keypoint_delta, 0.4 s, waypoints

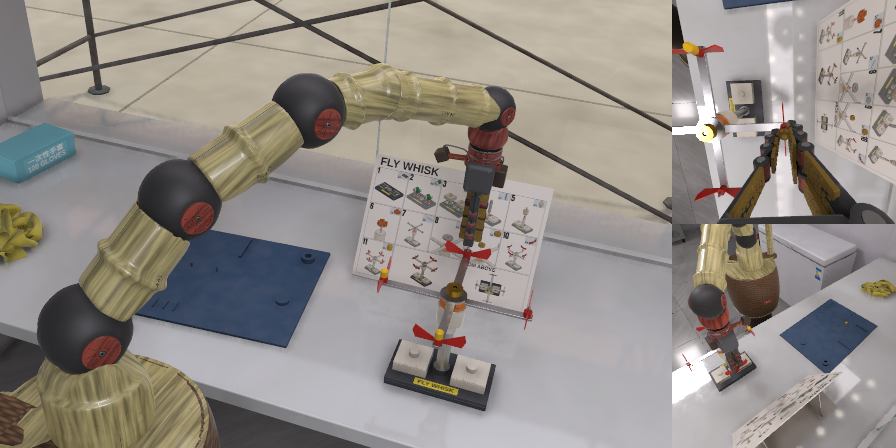R 308 824 1218, 0 100 0, 32 0 95, 12. Base. Camera 1094, 2 55 83, 100 -4 0

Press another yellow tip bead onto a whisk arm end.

R500511499502500506499500495 B500500500
